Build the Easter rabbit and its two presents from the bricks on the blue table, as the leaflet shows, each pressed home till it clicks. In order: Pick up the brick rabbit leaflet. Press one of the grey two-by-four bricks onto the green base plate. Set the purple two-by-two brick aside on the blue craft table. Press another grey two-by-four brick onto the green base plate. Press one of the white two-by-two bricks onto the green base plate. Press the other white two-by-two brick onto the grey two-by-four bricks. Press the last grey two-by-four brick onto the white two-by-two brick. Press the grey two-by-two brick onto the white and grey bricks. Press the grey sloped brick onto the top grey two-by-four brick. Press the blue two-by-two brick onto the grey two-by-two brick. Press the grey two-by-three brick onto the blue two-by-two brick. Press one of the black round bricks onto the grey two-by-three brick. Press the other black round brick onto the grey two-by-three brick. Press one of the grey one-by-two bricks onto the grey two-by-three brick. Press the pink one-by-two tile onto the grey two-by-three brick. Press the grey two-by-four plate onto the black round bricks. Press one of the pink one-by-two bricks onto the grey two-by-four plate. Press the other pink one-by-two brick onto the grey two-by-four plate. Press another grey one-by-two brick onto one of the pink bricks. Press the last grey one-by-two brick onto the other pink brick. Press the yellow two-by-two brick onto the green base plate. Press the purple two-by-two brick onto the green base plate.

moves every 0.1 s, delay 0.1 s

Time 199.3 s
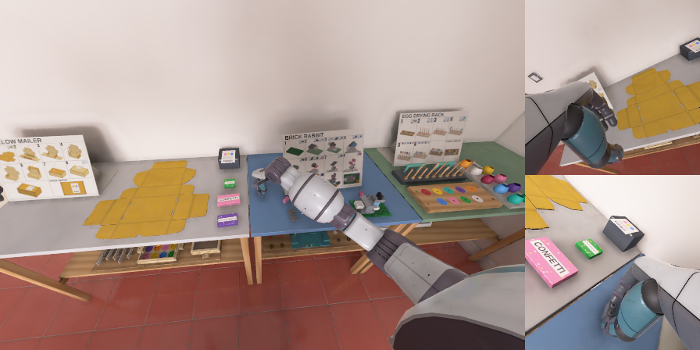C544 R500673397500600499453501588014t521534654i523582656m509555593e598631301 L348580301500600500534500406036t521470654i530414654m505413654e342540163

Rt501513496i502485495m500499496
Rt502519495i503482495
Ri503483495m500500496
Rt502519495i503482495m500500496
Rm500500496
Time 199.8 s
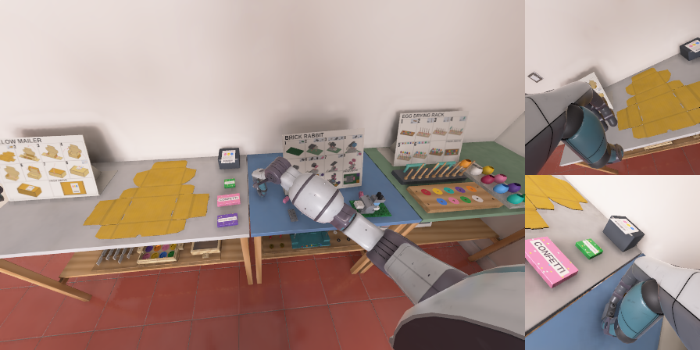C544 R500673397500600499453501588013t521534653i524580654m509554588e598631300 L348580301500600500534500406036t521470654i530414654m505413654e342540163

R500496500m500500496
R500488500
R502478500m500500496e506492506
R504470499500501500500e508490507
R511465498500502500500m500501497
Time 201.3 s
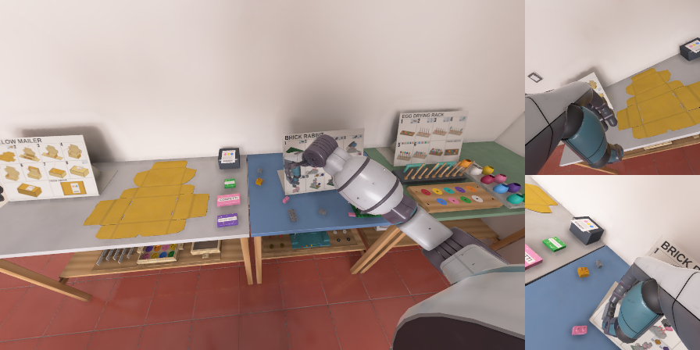C544 R540642391500600500466500594013t521534653i524580655m509555580e634613290 L348580301500600500534500406036t521470654i530414654m505413654e342541163

R555492491500505500500
R556493490500505500500
R556493490499505500500
R556494490499505500500
R555495490499505500500
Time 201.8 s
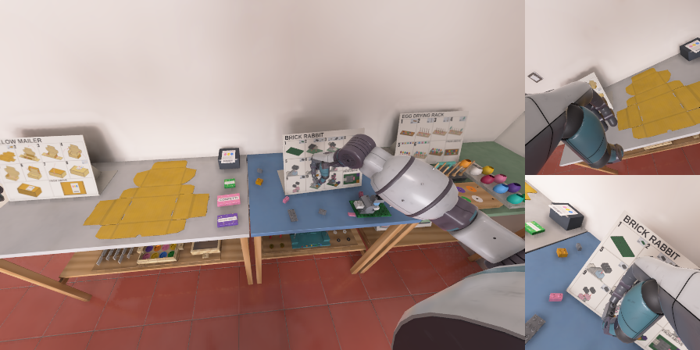C544 R568638386500600500474500597014t521534653i524580655m509556579e654597276 L348580301500600500534500406036t521470654i530414654m505413654e342541163

R554495490500505499500e518491465
R554494491500504499500e510504464
R555496490499504499500e508507464
R556496490499505499500
R556498490499505499500
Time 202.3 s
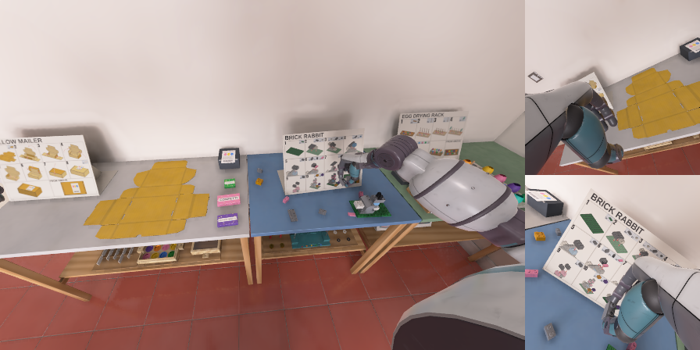C544 R595635381500600500481500598014t521534653i524580655m509556579e661596258 L348580301500600500534500406036t521470654i530414654m505413654e342541163

R556499491500505499500
R554503491500505499500
R550507491500505499500
R541512493499505499500
R531517495499505500500
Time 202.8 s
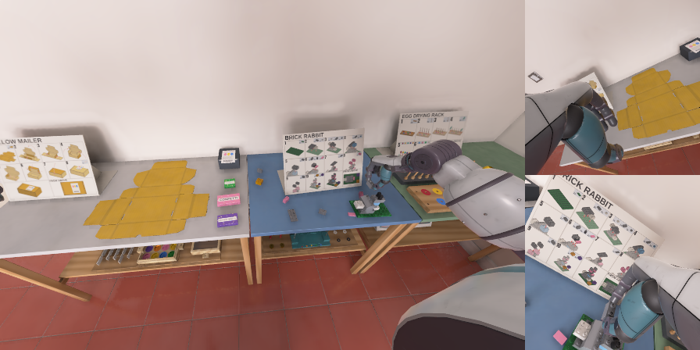C544 R622635377500600500490500599014t521534653i524580655m509556579e662599244 L348580301500600500534500406036t521470654i530414654m505413654e342541163

R519521497
R509521498500502499500
R502515500
Rt504519495
R500501500
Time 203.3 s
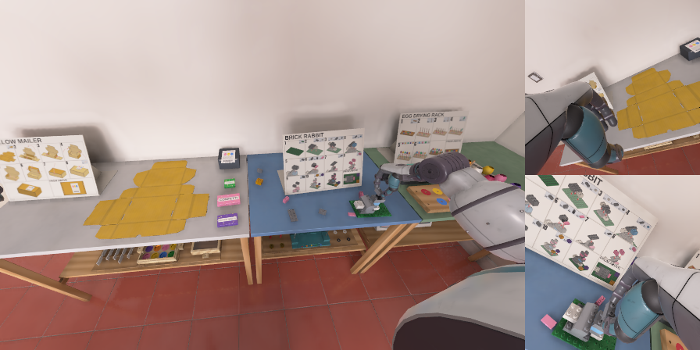C544 R629644376500600499494501600014t521534653i524580655m509556579e660602241 L348580301500600500534500406036t521470654i530414654m505413654e342540163

hold
hold
R499503500500501499500
R499507500500501498500
R499511500
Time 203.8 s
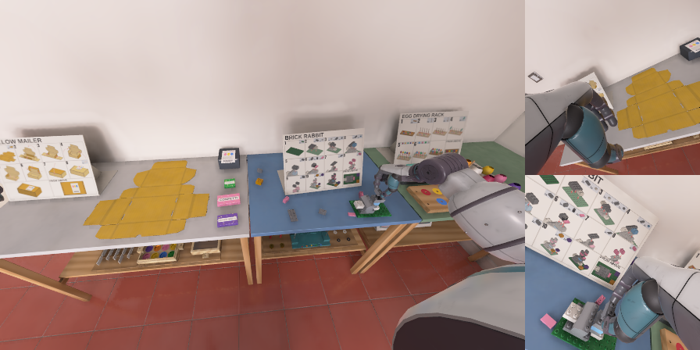C544 R629645376501600499495501600014t523534653i524580655m509556579e660603241 L348580301500600500534500406036t521470654i530414654m505413654e342540163

R500512500
R501510500
R501507500
R502504500
R502503500
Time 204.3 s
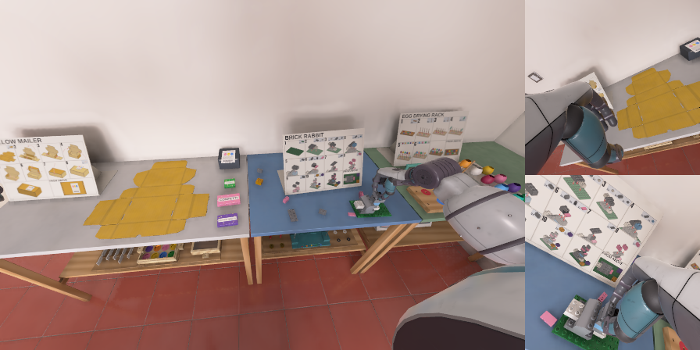C544 R629649376502600500495501600014t523534653i524580655m509556579e659604240 L348580301500600500534500406036t521470654i530414654m505413654e342540163

R502502500
R501502499
R501502500
R500502502
R500501502
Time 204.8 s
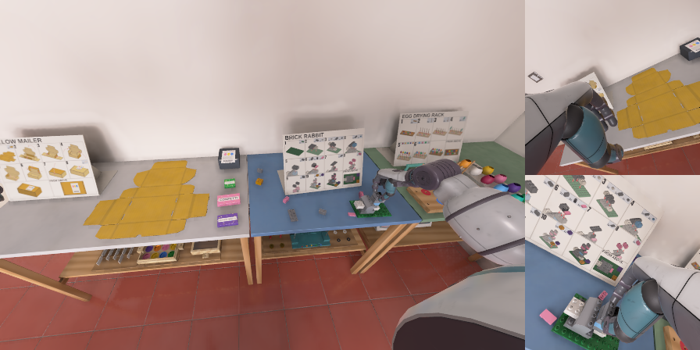C544 R630650376502600500495501600014t523534653i524580655m509556579e659604240 L348580301500600500534500406036t521470654i530414654m505413654e342540163

R500502500
R500503499
R500504499
hold
hold
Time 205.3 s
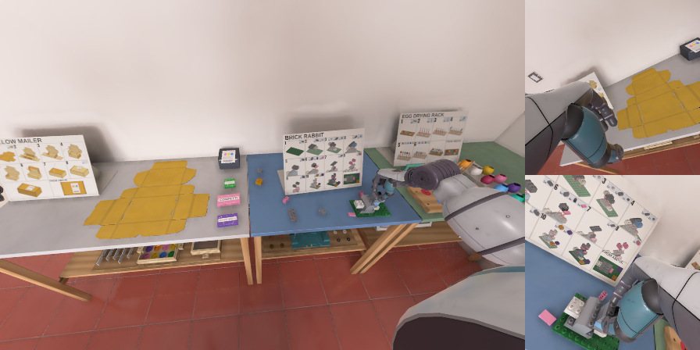C544 R630651376502600500495500600014t523534653i524580655m509556579e659604240 L348580301500600500534500406036t521470654i530414654m505413654e342541163

hold
R500503499t501519495
R500504499
R500505500
R500505500
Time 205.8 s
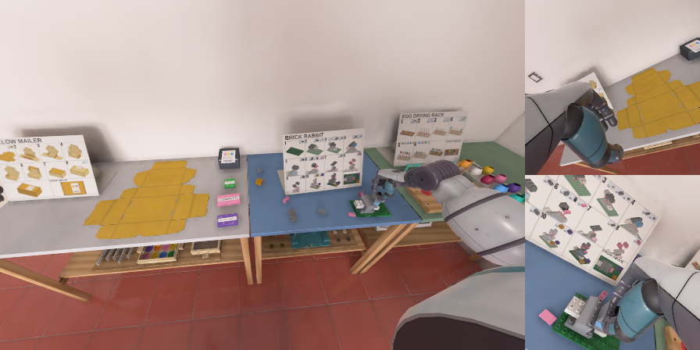C544 R630651376502600500495500600014t522534653i524580655m509556579e659605240 L348580301500600500534500406036t521470654i530414654m505413654e342540163

hold
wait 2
R500503500t501509498i501491498
R501501500t500501500i500500501
R501500500t500499500i500501500
hold
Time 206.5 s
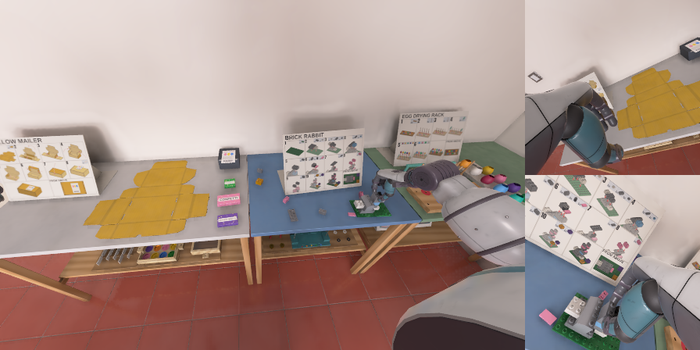C544 R630651376502600500495501600016t522533653i523582655m509556579e659604240 L349580301500600500534500406036t521470654i530414654m505413654e342540163

R500501500t500499500i500500499
Rt500499500i500501500
Rt500495500i499505500m500500501
Rt500494500i499507500m500499506
Rt499496500i499505500m500500507
Ri500502500m500500507
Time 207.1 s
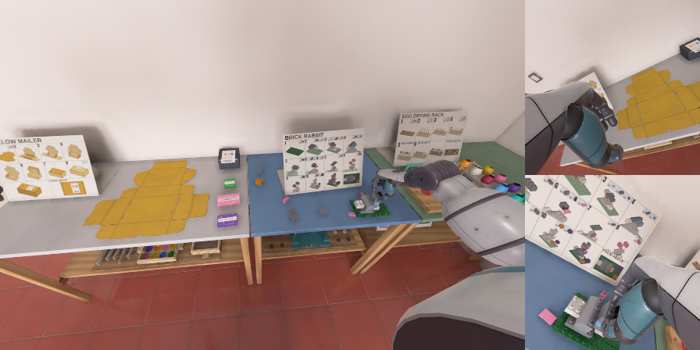C544 R630651376502600500495501600024t522528653i522588655m509555582e659604240 L348580301500600500534500406036t521470654i530414654m505413654e342540163

R500496500m500500507
R500489500m500500503
R498480499500501499500m500500503
R494475497500503498500m500500502
R484481494500504496500t500503500i500496500m500499504
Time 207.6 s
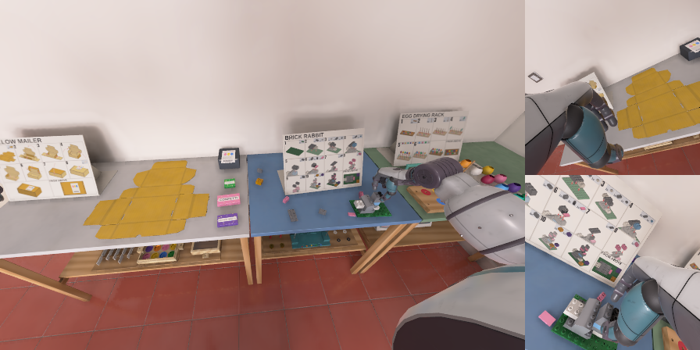C544 R629646376503600500496500600025t521527653i523589655m509555590e660603240 L348580301500600500534500406036t521470654i530414654m505413654e342540163

R469496489499506495500t500504500i500495500
R459513485499507493500t500504500i500494500e495507505
R456524484500508493500t500503500e492512506
R462532487500507493500t500503500
R471538490499505495500t500501500i500497499m500500499
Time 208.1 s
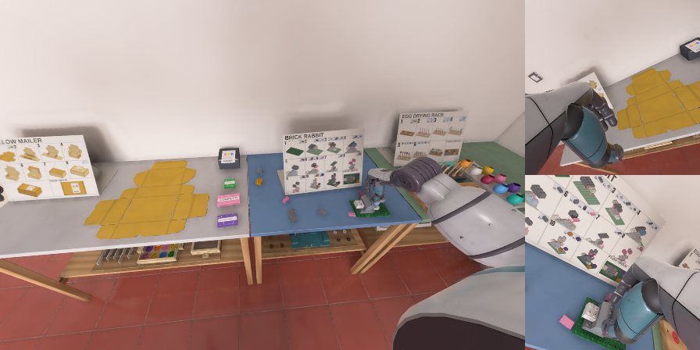C544 R614649369513599499507500600017t521532653i523583655m509554593e657607243 L348580301500600500534500406036t521470654i530414654m505413654e342541163

R481537494500504497500t500506499i501492498m500500497
R489535496500502498500t500501500i500500501m499500500
R495529498500501499500t500502500i500499500
R499522499t500499501i500504501m500500502
R500515499i500502500
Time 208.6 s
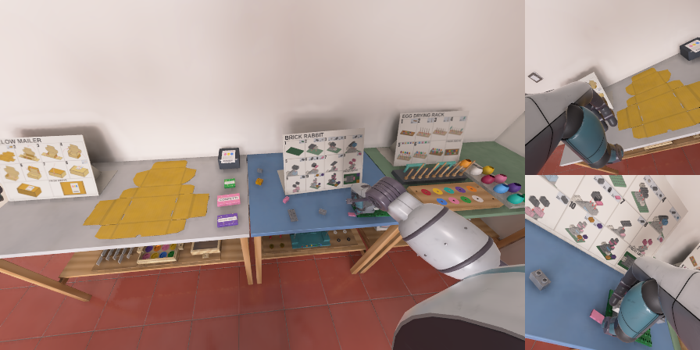C544 R607665367518598497512501599012t522535653i523580655m508554593e652615242 L349580301500600500534500406036t521470654i530414654m505413654e342540163

R500507500
hold
hold
hold
R499506500500500499500
R499511500
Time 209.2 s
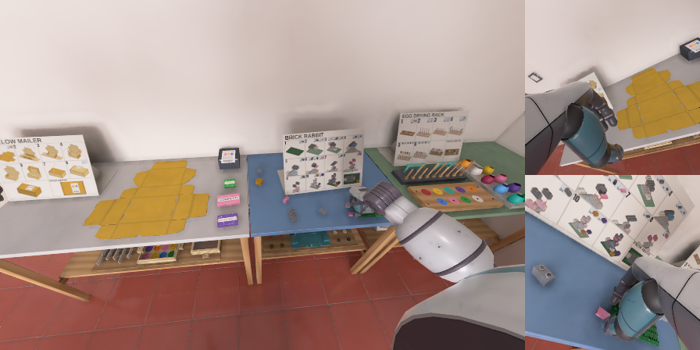C544 R607669367518598497512500599014t521534653i523582655m509554593e651616242 L349580301500600500534500406036t521470654i530414654m505413654e342540163

R499513500e498501500
R500509500e500500499
R500506500
R500506499
R500505500
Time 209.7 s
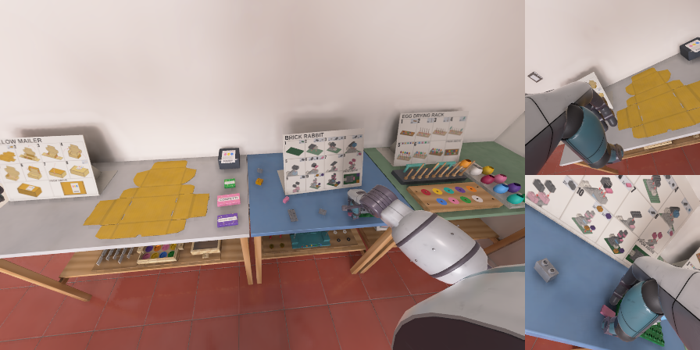C544 R606673367519598498512500599014t521534653i523582655m509554593e651617242 L349580301500600500534500406036t521470654i530414654m505413654e342541163

hold
hold
R500503499t500504500i500497500
R500501499t500506500i500495500
Rt500506500
Rt500505500i501493500
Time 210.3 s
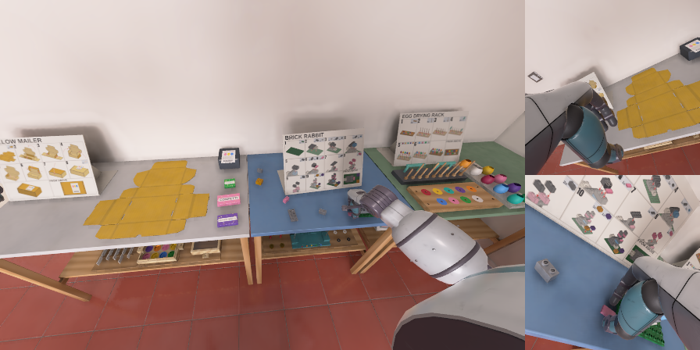C544 R606672367519598498512500599008t521539653i523579655m509554593e650617242 L349580301500600500534500406036t521470654i530414654m505413654e342540163

Rt500505500i501494500
Rt500505500i501493500
Rt500505500i501493500
Rt500505500i501492500
R499502500499501500500t500505500i501491499
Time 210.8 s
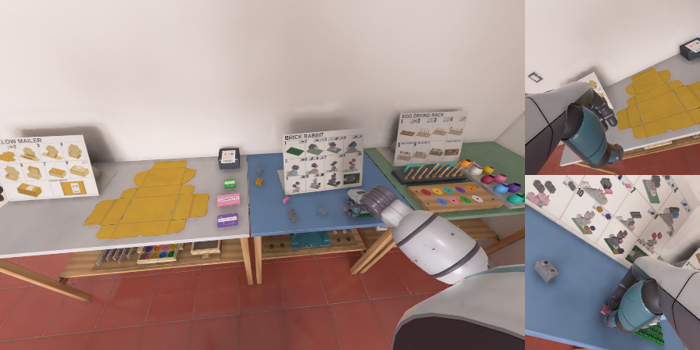C544 R606672367519598498512500599000t521546654i524573656m509554593e651617242 L349580301500600500534500406036t521470654i530414654m505413654e342540163

R498502499499503500500t500503499i501493498m500500499
R496502499500506500500t501506497i502491496m500500497
R493502498500509500500m500499496
R490501499500511500500m500500496
R489501499499513500500m500500496
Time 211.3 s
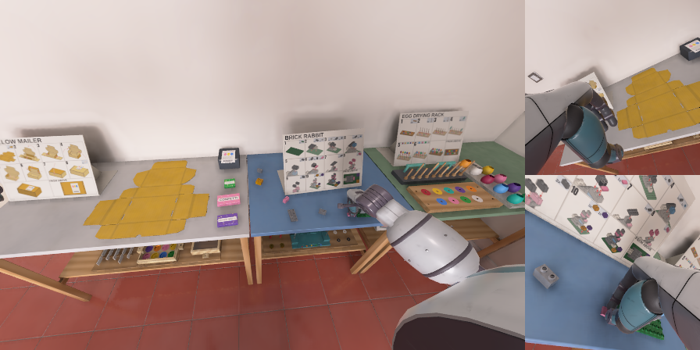C544 R604672366518598496523500597000t521550652i525566654m509554589e646622243 L348580301500600500534500406036t521470654i530414654m505413654e342541163

R488502499500515500500t501504499i500495499m500500496
R487501499500516500500t501505499i500494499m500500496
R487501499500516500500t501498501i500501501m500500506
R488501499499515500500t501501502i500499501
R490501499499513500500t501502501e482513511
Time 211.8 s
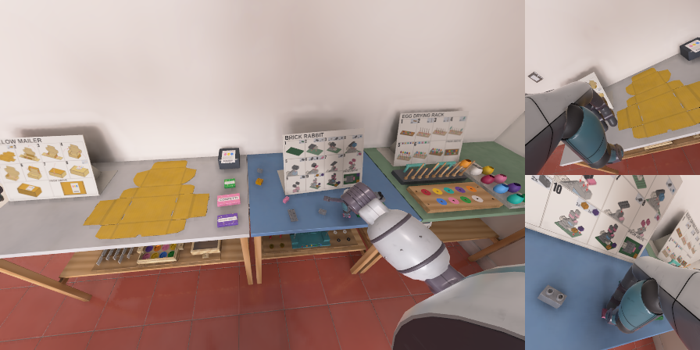C544 R598672366516598491548500588000t520549653i525567655m509554591e635632248 L348580301500600500534500406036t521470654i530414654m505413654e342540163

R491502498499510499500t501500500i500498499
R494502499500508499500t502504499i501494498m500500499
R496502499500505500500t501504499i500496499
Rt501500500i499503501
R499502499499501500500t502492500i499510501m500500501
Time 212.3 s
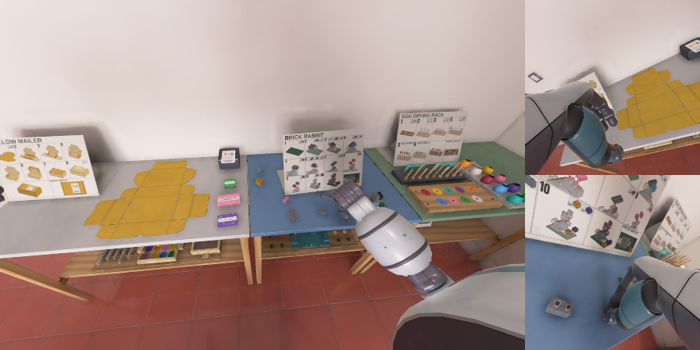C544 R595672365515598489558500582000t520549654i525565655m509554591e630635251 L348580301500600500534500406036t521470654i530414654m505413654e342541163

Rt502486500i498516501
Rt501485500i498517500
Rt500488500i498514498
Rt500496500i499509498
hold
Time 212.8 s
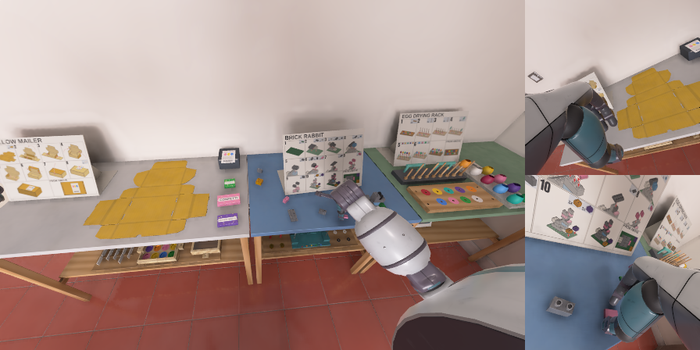C544 R595673365515598488558501581017t521532653i523584655m509554593e629635251 L348580301500600500534500406036t521470654i530414654m505413654e342540163

Rt500502500i500499500
hold
Rt500501500i500497501
Ri500498500
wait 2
R500499500
R500497500
R500495500
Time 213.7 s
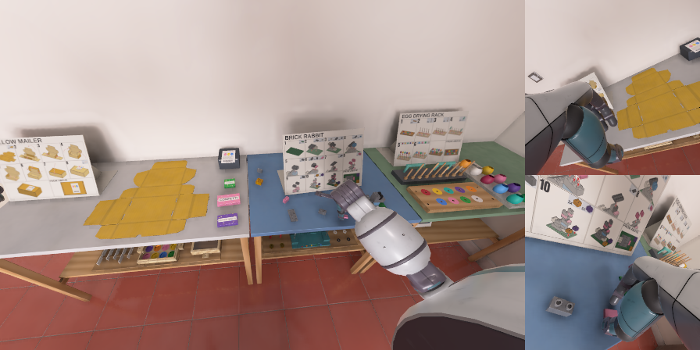C544 R595672365515598488558501581014t521534653i523582655m509554593e630635251 L348580301500600500534500406036t521470654i530414654m505413654e342541163

R500491500
R500487500
R500483500
R500481500
R500487500
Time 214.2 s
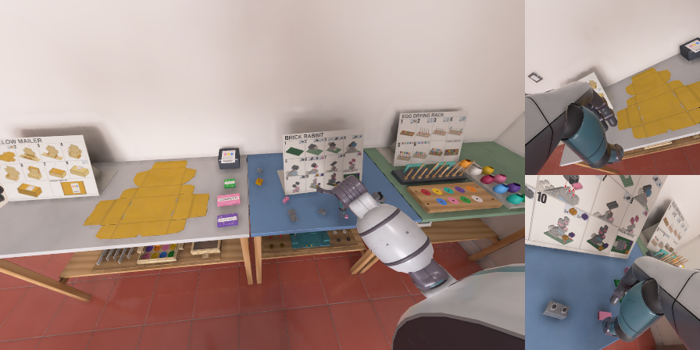C544 R595666365515598489558501581014t521534653i523582655m509554593e630634253 L348580301500600500534500406036t521470654i530414654m505413654e342541163

R500494500
hold
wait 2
Rt500499500i500503501
Rt500489502i499514502
Rt499472502i498531501
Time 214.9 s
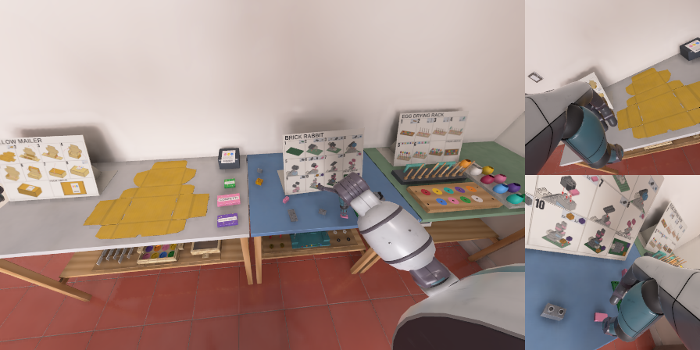C544 R595664365515598488558501581019t521531654i523587656m509554593e630634253 L348580301500600500534500406036t521470654i530414654m505413654e342541163

Rt500462500i499535499
Rt501465497i500531496
Rt501478496i501518496
Ri500508498
hold
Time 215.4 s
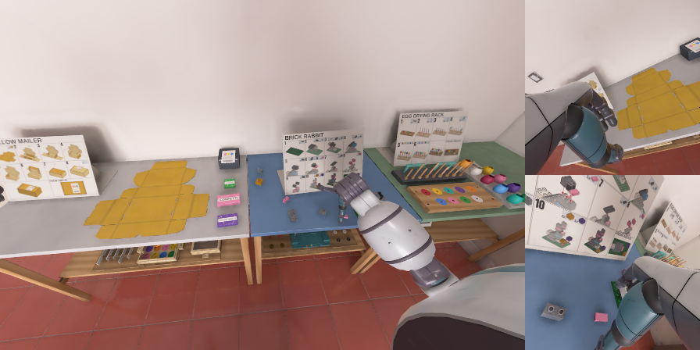C544 R595664365515598488558501581084t522487652i522629653m509554593e630634253 L348580301500600500534500406036t521470654i530414654m505413654e342541163

hold
hold
R501498500501502501500t500503501i500497501
R501496500502505502500t500506502i500494502
R501495499503508504500t500509501i500491501
R501495498504510505500t500511501i500490501
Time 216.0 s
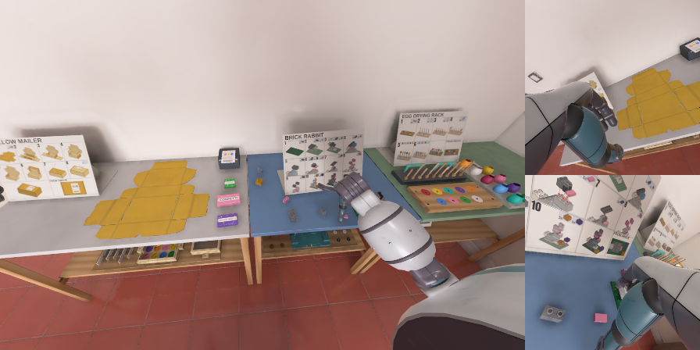C544 R595663365513599490561500579079t522490653i522625654m509554593e629636253 L348580301500600500534500406036t521470654i530414654m505413654e342541163

R502497498505513505500t500511500i500490500e489510494
R502499498506515506500t500510500i500490500
R502501497507516506500t500509500i500490500
R502502496508517506500t500509499i500490496
R501503496508517505500t500509495i501490491
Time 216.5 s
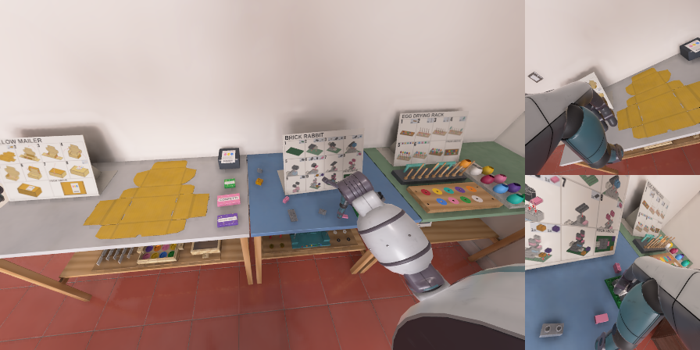C544 R596662364501600498579501562054t522507654i522607655m509554593e621642248 L348580301500600500534500406036t521470654i530414654m505413654e342541163

R501503496509517505500t501509489i502490486
R501504496509517504500t501509485i502491485e479513488
R501504496509517504500t501507487i501496492e479512488
R501504496509517503500t501505490i501497495e478512489
R500504496510517503500t501504496i500501500e476513489
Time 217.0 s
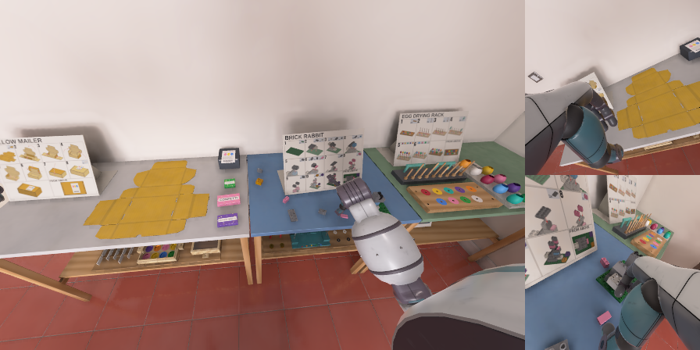C544 R596664363493599515593501536031t524522637i524593637m509554593e609649242 L348580301500600500534500406036t521470654i530414654m505413654e342541163

R500504496510517502500t500502500i500499500m500500499e476512490
R500503496510517501500t500500499i500500499m500500501e476511491
R500504496510518501500t500503499i501497499e475510491
R499506495510517500500t500501500i500499499m499500500
R499507496510516500500t500500499i500498499m500500499
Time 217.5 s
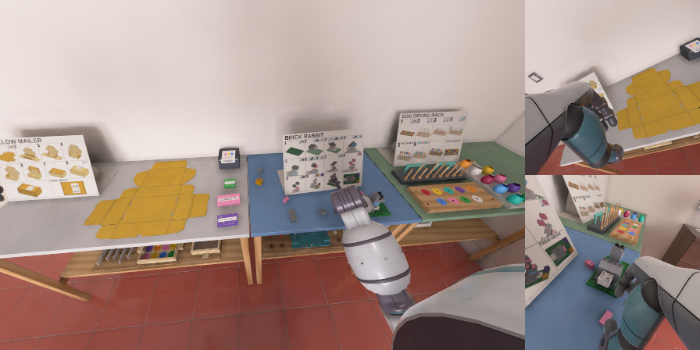C544 R597666361497594533600501507027t524526634i525591635m509554593e597655236 L348580301500600500534500406036t521470654i530414654m505413654e342540163

R499508497509515499500t500498500
R499510498507514499500t500501500i500497499m500500499
R499511499506511499500t500502500i500500501m500500501
R499513500504507499500t500503499i500499500m500500501
R500513500503504499500t500501499i500501500e496502496
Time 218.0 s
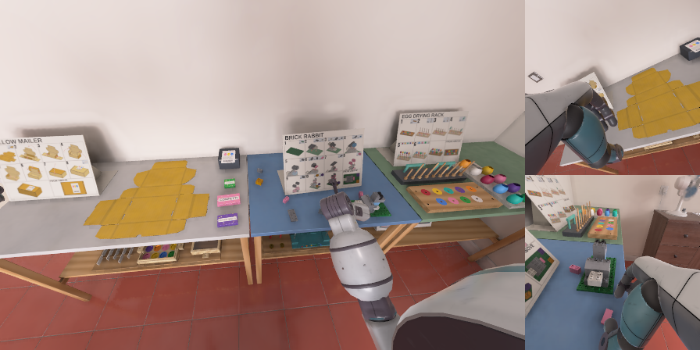C544 R597670360507589545599500484025t524526634i525589635m508554593e587658233 L348580301500600500534500406036t521470654i530414654m505413654e342541163

R500508500
hold
hold
hold
hold
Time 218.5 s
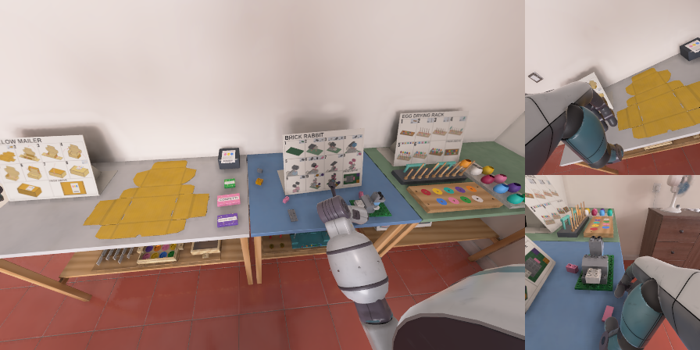C544 R597673360509588547598500482025t524527633i525589635m508554593e587658233 L348580301500600500534500406036t521470654i530414654m505413654e342540163

R500504501
R501508503499501500500
R501512506
R501513508
R501514507
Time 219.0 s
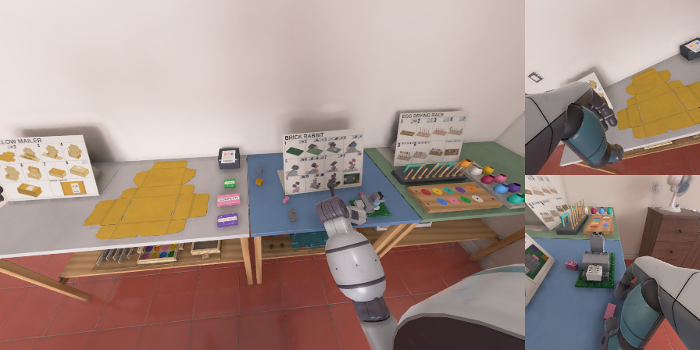C544 R597677362509589546598499481025t524527633i525589635m508554593e586658234 L348580301500600500534500406036t521470654i530414654m505413654e342540163

R501511506
R501506503
Ri500500501
hold
Rt500501501i500499501
Rt500505501i500496501
Rt500508501i501493501
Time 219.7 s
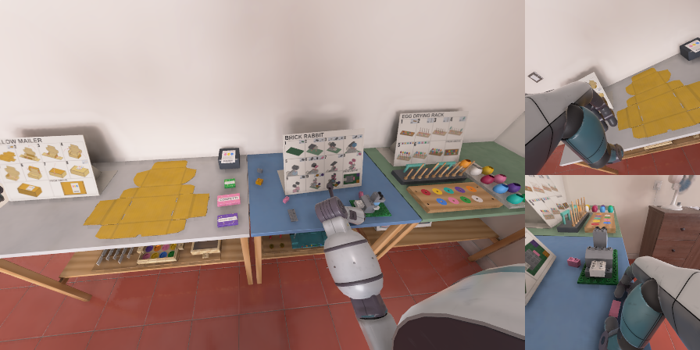C544 R597679364509588546598500481024t524527633i525589635m508554593e585658235 L349580301500600500534500406036t521470654i530414654m505413654e342541163

Rt500511500i501490500
Rt499509500i500493500
Rt498504500i500495500
Rt499500498i501495498m500500498
Rt500506496i502489495m500499496
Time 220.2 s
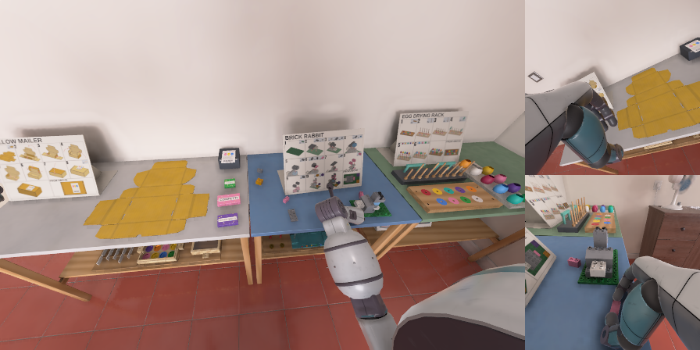C544 R597679364509588546598500481013t525534634i526581635m508554593e585658235 L349580301500600500534500406036t521470654i530414654m505413654e342541163

Rt501513494i503484492
Ri503485493m500500496
Rt500516494i503482493m500500496
Rm500500496
Ri503482492m500500496
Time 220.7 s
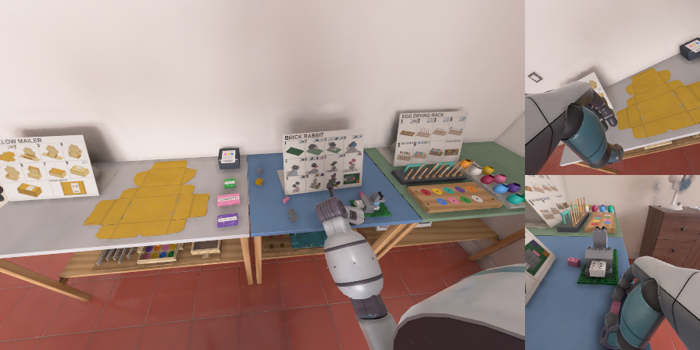C544 R598679364509588546598500481013t526534633i526580636m509554586e585658235 L349580301500600500534500406036t521470654i530414654m505413654e342541163

hold
Rm500500496
hold
Rm500501497
hold
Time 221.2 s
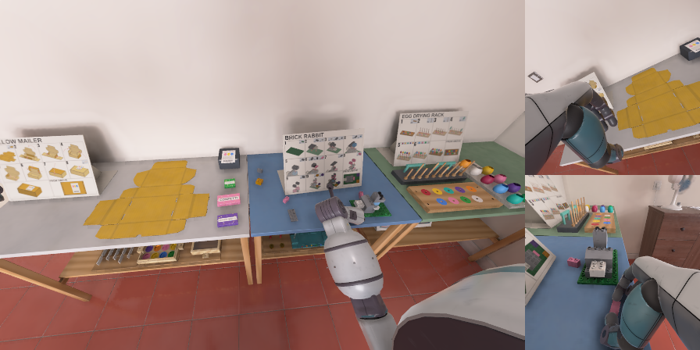C544 R597679364509588546598500481013t526534633i527580636m509554580e585658235 L348580301500600500534500406036t521470654i530414654m505413654e342541163

R500498500
R501489500500499500500m500501498e506498502
R502478500500496500500e512496502
R504470500500492500500t501513494i502486493e518495500
R506467500500488500500t501508496i501490496m500501499e524493497
R509467502500485500500t501507497i501492497e531491495
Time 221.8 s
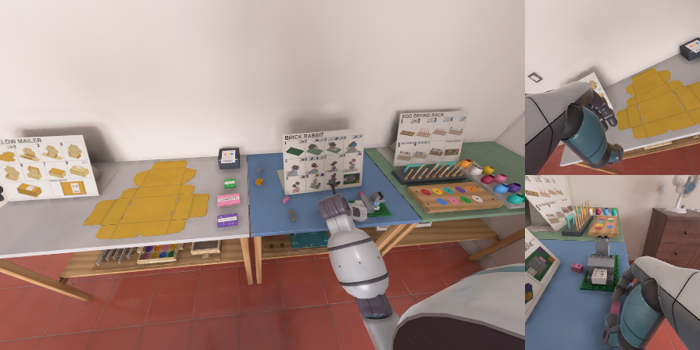C544 R598670364506588546599500488014t525534634i527579636m509556578e592657235 L348580301500600500534500406036t521470654i530414654m505413654e342541163

R513469503500483500500t501507496i501491496e536488493
R516475504500481500500m500500501e539485490
R517479505500480501500t500509496i501489495e540483488
R519482505500480501500t500511495i502487494e540481486
R520485505501480500500t501513494i503486493e540480485
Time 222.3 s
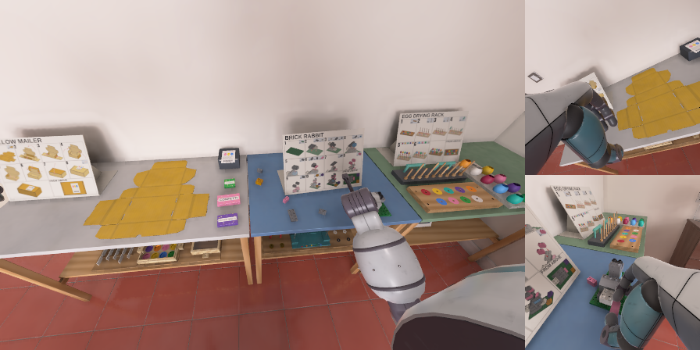C544 R604657366491589546598500519014t525534634i526579636m509556578e610649231 L348580301500600500534500406036t521470654i530414654m505413654e342541163

R520487505501480500500t501515493i503484492e539478485
R519490505501480500500t501516493i503483492e539477486
R519490506500480501500e538475487
R519493505500480501500e537473488
R519492506501480501500
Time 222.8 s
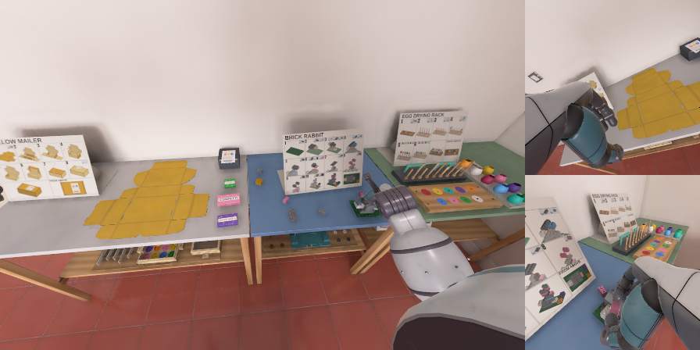C544 R613651369476589540586500551014t526534634i526579636m509556579e630637226 L348580301500600500534500406036t521470654i530414654m505413654e342540163

R519494505501480500500
R519494506501480500500
R519494506500480501500
R519496506500481501500
R519496506500481501500
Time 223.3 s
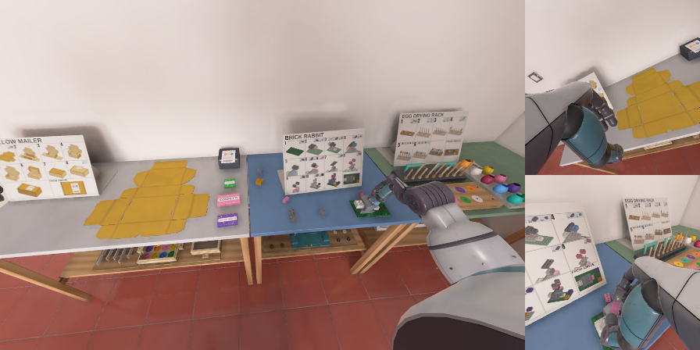C544 R621647372464588529563501577014t526534634i526579636m509556579e647621224 L348580301500600500534500406036t521470654i530414654m505413654e342541163

R519497506500480501500
R520497507501480501500
R521498507501481501500
R520499507500481500500
R519501506500481500500
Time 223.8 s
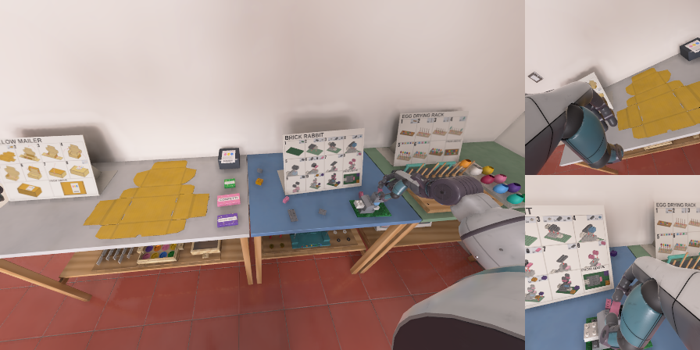C544 R630645374455588516534500594014t526534634i526579636m509556579e659605228 L348580301500600500534500406036t521470654i530414654m505413654e342541163

R517503506500481500500
R514505505500482501500
R510506505500484501500
R507508503500487500500
R504510502500490500500e501497513
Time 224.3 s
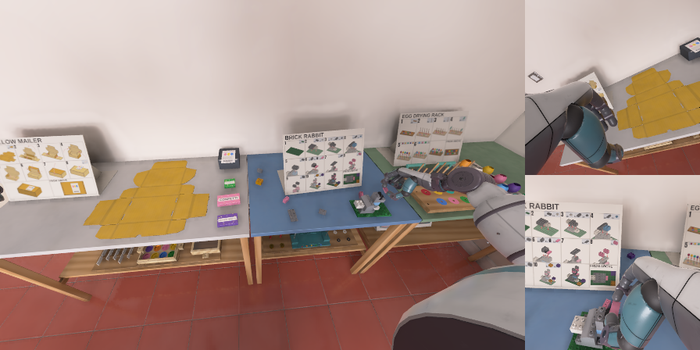C544 R636647377452588501504500600014t526534634i526579636m509556579e662600237 L348580301500600500534500406036t521470654i530414654m505413654e342541163

R502511501500494500500
R501510500500497500500
hold
R500502500t500511495i502488494
Rt500507496i502492496m500500499
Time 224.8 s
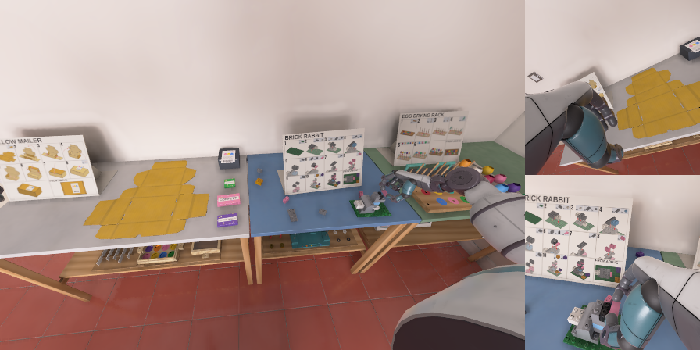C544 R637651377452588498495500600014t526534634i526579636m509556579e662600239 L348580301500600500534500406036t521470654i530414654m505413654e342540163

Rt499506497
hold
R501502501t500506497
R501505501500499500500
R501509501
